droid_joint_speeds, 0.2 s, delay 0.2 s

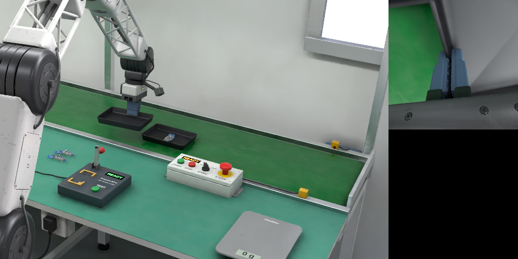R joints -58 29 22 79 1 55 97, 526 800 78, -7 -8 -99, -63 -77 11, 2. Camera 38 -1099 922, 32 85 -42, 94 -33 6

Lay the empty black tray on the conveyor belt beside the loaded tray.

[-0.08, 0.29, -0.06, -0.29, 0.05, 0.03, 0.21, 1.00]
